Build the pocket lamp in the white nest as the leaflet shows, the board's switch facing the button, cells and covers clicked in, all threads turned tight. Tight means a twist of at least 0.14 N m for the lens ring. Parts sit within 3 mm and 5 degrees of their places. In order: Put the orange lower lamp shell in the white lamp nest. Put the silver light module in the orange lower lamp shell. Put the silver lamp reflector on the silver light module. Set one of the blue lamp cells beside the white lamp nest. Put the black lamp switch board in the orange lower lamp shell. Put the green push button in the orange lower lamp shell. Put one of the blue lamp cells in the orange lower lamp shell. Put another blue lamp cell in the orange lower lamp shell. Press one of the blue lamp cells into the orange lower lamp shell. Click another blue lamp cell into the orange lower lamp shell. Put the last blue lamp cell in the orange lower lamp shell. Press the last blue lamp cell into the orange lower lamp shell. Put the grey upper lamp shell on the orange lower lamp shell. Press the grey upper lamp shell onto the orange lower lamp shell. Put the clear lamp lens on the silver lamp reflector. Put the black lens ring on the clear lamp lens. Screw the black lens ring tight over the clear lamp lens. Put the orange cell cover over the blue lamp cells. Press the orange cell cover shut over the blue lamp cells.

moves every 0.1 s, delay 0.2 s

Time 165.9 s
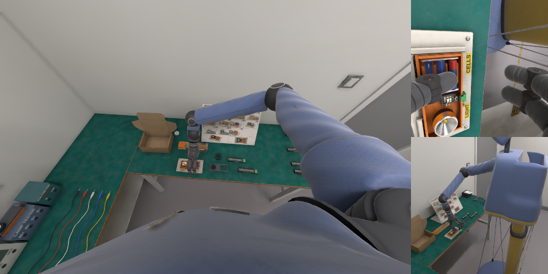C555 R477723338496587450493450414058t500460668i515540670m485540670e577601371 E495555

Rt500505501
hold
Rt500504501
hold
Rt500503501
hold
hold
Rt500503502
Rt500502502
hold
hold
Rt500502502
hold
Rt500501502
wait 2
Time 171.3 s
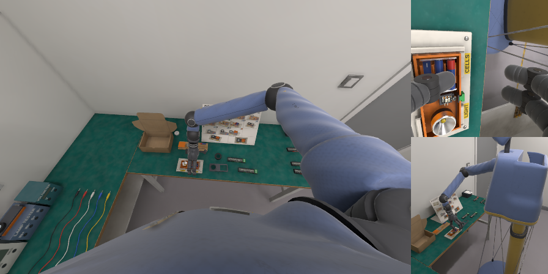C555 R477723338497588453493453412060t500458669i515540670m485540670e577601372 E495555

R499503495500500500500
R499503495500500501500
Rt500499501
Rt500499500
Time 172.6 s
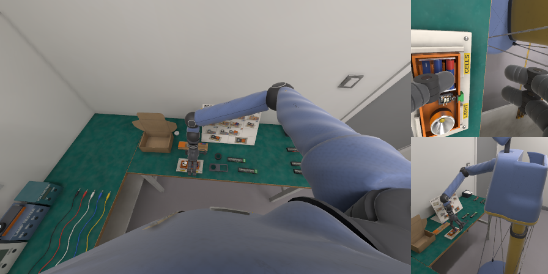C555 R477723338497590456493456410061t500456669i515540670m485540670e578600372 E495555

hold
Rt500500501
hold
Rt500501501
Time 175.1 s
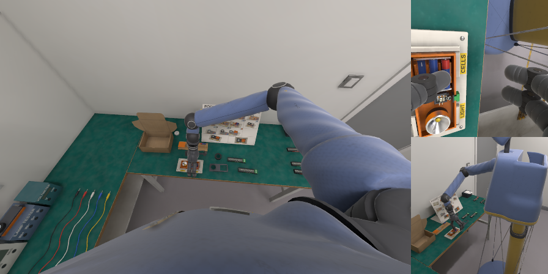C555 R477723336497591458493458409066t500452670i515540670m485540670e578600371 E495555

Rt500517497
hold
Rt500518497
Rt500518496
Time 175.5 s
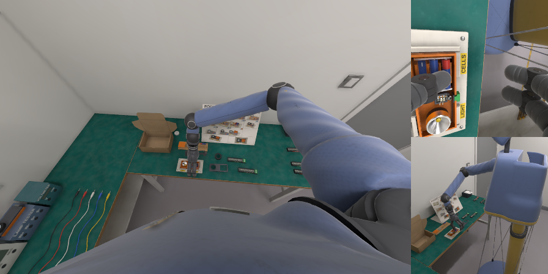C555 R477723336497591458493458409066t500452670i515540670m485540670e578600371 E495555

Rt500518496
Rt500518496
Rt500519496
hold
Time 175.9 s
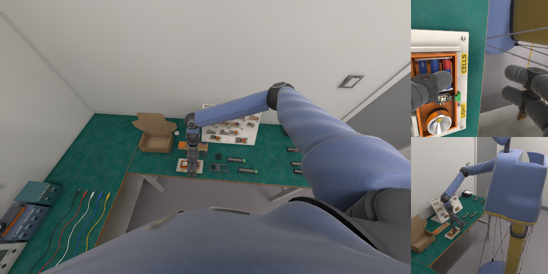C555 R477723336497591459493458409064t500453670i515540670m485540670e578600371 E495555

hold
Rt500519496
hold
hold
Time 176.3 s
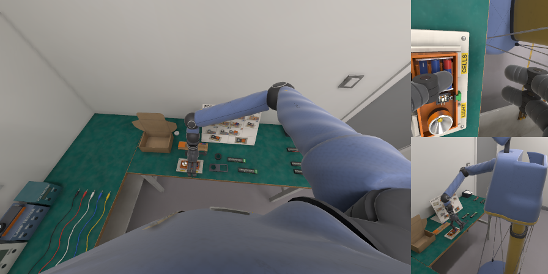C555 R477722336497591459493459409063t500454670i515540670m485540670e578600371 E495555

hold
hold
hold
hold
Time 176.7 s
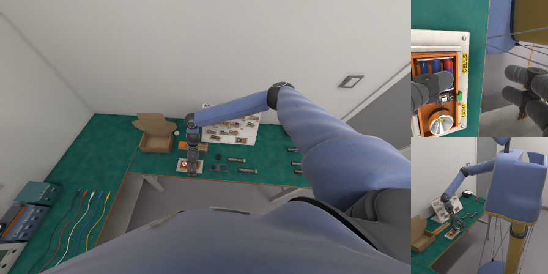C555 R477722336497591459493459409063t500455670i515540670m485540670e578600371 E495555

Rt500519496
hold
Rt500519495
hold
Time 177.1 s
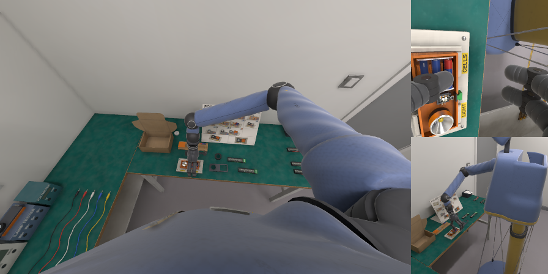C555 R477722336497591459493459409063t500455670i515540670m485540670e578600371 E495555

hold
hold
Rt500497501
Rt500487503
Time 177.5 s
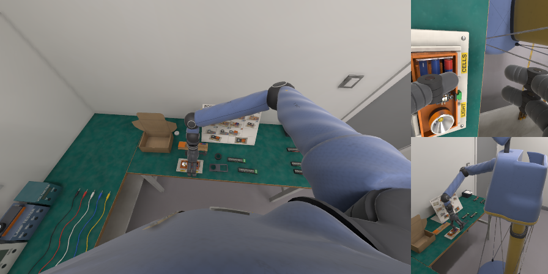C555 R477722335497591458494458409050t500468666i515540670m485540670e578600371 E495555

R499498500t500490498i500494490m500494490
R499496499t500504492i500489490m500489490
R500495500502500499500t500509492i500489492m500489492
R500498503506500499500i500490498m500490498
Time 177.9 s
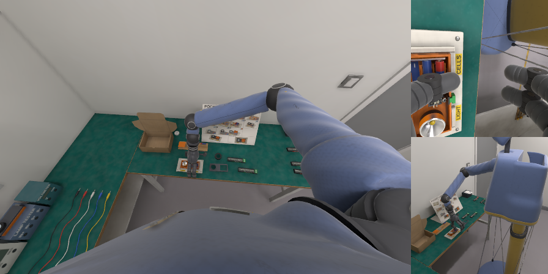C555 R477723334497590457494456410053t500463667i515539668m485539668e578601371 E495555

R499500505508500499500i500488499m500488499
R499501506509500499500i500488500m500488500
R500501507510500499500t500502500i500495500m500495500
R500501506509500499500t500507500i500496500m500496500e499493503
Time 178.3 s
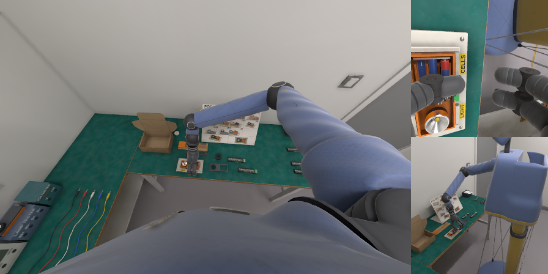C555 R477722336498593463493463407031t500472659i515525660m485525660e577599372 E495555

R500501505509500499500t500506500
R500501505508500499500t500505500
R500501504508500500500t500504500
R500500504508500500500t500505500i500499500m500499500
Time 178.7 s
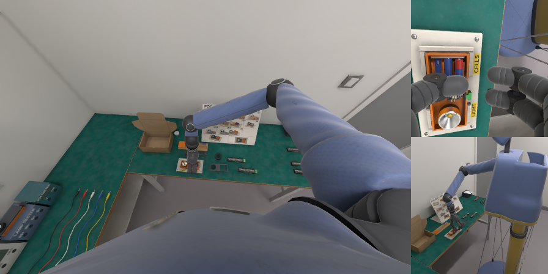C555 R477723340499597476493476403018t500477659i515518660m485518660e576597373 E495555

R500500504507500499500t500503498i500497499m500497499
R500501504506500499500t500501500i500499500m500499500
R500501504505500499500t500501500
R499500503505500500500
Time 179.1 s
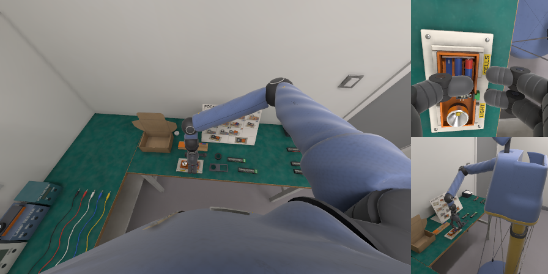C555 R478724342499599487493487401012t500481658i515516660m485516660e575596374 E495555

R499500502505500500500m500501500
R500500501504500499500
hold
R499499499501500500500i500501500
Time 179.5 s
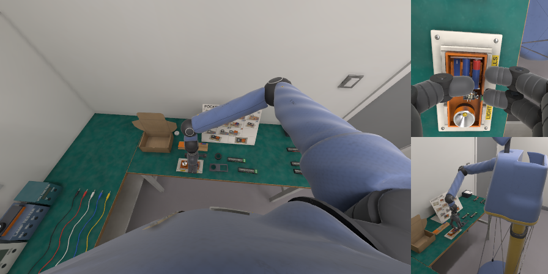C555 R478725344500600495493495400011t500482658i515515660m485516660e574596374 E495555

hold
hold
R499505500
R499510501
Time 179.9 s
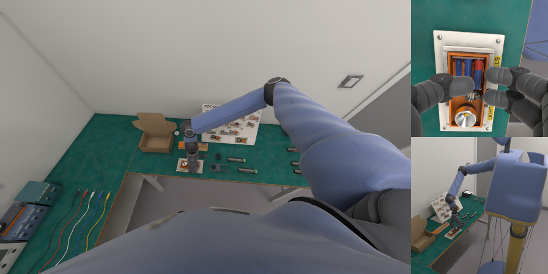C555 R478725345500600497493497400011t500482658i515516660m485516660e573596374 E495555

R499509500
R499506500
R499504499
R499502499
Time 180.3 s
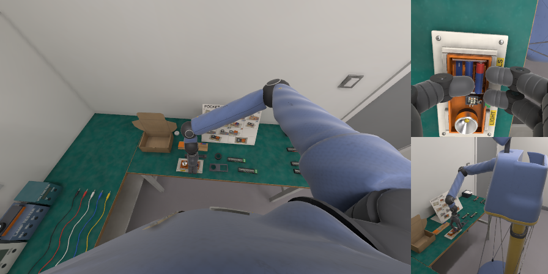C555 R478728345500600497493497400011t500482658i515516660m485516660e573598373 E495555

hold
hold
Rt500504500i500496500m500496500
Rt500505500i500495500m500495500
hold
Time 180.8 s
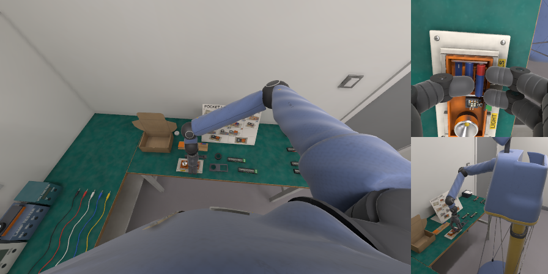C555 R478730345500600497493497400011t500482658i515516660m485516660e573599373 E495555

Rt500504500i500495500m500495500
Rt500503500i500495500m500495500
Rt500499500i500499500m500499500
Rt500501498i500499498m500499498
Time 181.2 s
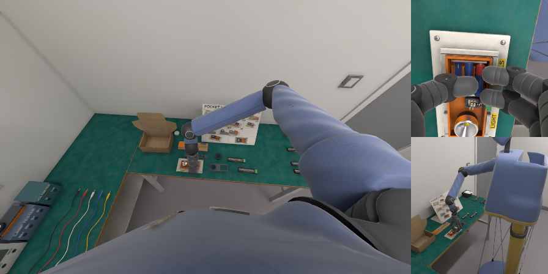C555 R478729345500600497493497400002t500487659i515512660m485512660e573599373 E495555

Rt500502497i500499498m500498498
Rt500503498i500497498m500497498
Ri500497499m500497499
hold
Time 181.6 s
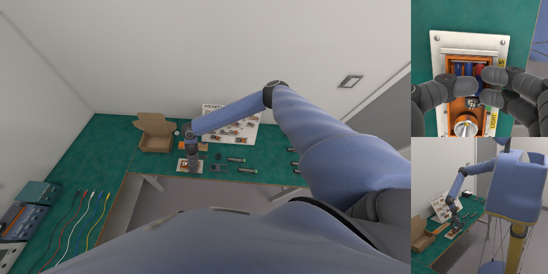C555 R478729345500600497493497400001t500487658i515511660m485511660e573599373 E495555

hold
hold
hold
Rt500501500
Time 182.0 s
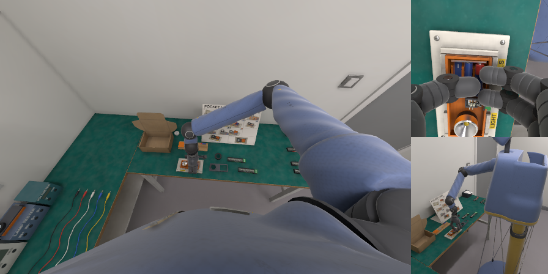C555 R478729345500600497493497400000t500489657i515509659m485509659e573599373 E495555

hold
hold
R499498499m500499500
R500496499500502500500t500499500m500500501
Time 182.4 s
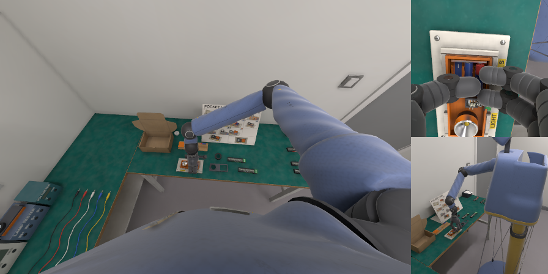C555 R478729345500600497493497400000t500490657i515509659m485509659e573599373 E495555

R500492499500510500500t500492501i500508501m500508501
R499490498501519499500t500479503i500521501m500521501e505501499
R499493497501529499500t500478502i500523501m500523501e505504498
R499496498500537499500t500484501e508510495
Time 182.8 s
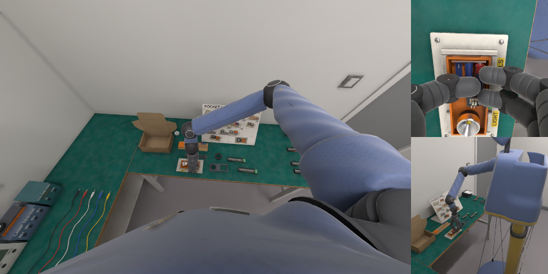C555 R478728345500600497486497401000t500488657i515510659m485510659e574599373 E495555

R499497498500540500500m500508500e510513493
R500498498501541500500
R500499497501541499500
R499498497500540500500e502501499
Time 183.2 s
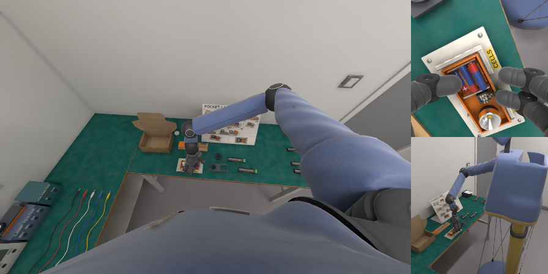C555 R478726345499600498444497417041t500467659i515531660m485531661e577602371 E495555

R500499496500540500500e500492503
R500499497500537500500e503499500
R499499497500523500500
hold
